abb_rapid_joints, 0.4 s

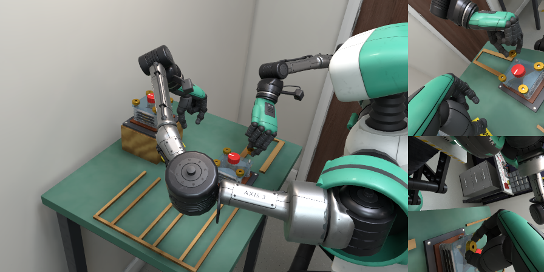R joints 104 63 -85 131 122 -59 -76, 363 -52 110, 29 27 -92, -63 78 3, 7, tips 17 31 124, 16 61 125, 6 45 63, -10 43 56, -22 42 51. L joints 100 21 -67 71 113 -92 -59, 531 1 162, 0 1 -100, 39 92 0, 16, tips 14 -25 124, 16 -69 126, 6 -43 74, -10 -40 66, -21 -39 60. Torso joints 167. Base. Camera 127 748 709, 36 -74 -57, -87 -48 8
T_ROB_R: MoveAbsJ [104.3,63.4,-84.6,130.9,122.4,-58.7,-75.6], vmax, fine, tool0;
T_ROB_R: g_MoveTo 7.3;
T_ROB_R: Set_thumb [16.5,30.7,124.3];
T_ROB_R: Set_index [16.4,61.3,125.2];
T_ROB_R: Set_middle [6.2,44.8,62.6];
T_ROB_R: Set_ring [-10.1,43.3,55.5];
T_ROB_R: Set_little [-21.9,41.8,51.0];
T_ROB_L: MoveAbsJ [99.8,21.1,-66.9,71.5,112.8,-92.1,-58.5], vmax, fine, tool0;
T_ROB_L: g_MoveTo 16.5;
T_ROB_L: Set_thumb [14.4,-24.8,123.9];
T_ROB_L: Set_index [15.5,-69.4,125.7];
T_ROB_L: Set_middle [5.8,-43.1,74.0];
T_ROB_L: Set_ring [-9.9,-40.4,66.1];
T_ROB_L: Set_little [-21.1,-38.8,59.6];
Set_torso [167.1];
Set_base [0.0,0.0,0.0];

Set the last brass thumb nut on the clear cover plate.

T_ROB_R: MoveAbsJ [103.3,63.3,-85.4,131.1,120.9,-57.9,-75.8], vmax, fine, tool0;
T_ROB_R: g_MoveTo 0.0;
T_ROB_R: Set_thumb [18.3,48.0,119.1];
T_ROB_R: Set_index [18.4,45.9,119.7];
T_ROB_R: Set_middle [6.1,44.8,62.5];
T_ROB_R: Set_ring [-10.2,43.6,55.3];
T_ROB_R: Set_little [-21.3,41.1,51.2];
T_ROB_L: g_MoveTo 16.0;
T_ROB_L: Set_thumb [14.4,-24.7,123.3];
T_ROB_L: Set_index [15.4,-69.2,125.7];
T_ROB_L: Set_middle [5.7,-43.1,74.2];
T_ROB_L: Set_ring [-10.0,-40.5,66.1];
T_ROB_L: Set_little [-20.8,-38.7,59.6];
Set_base [0.2,-0.1,0.0];
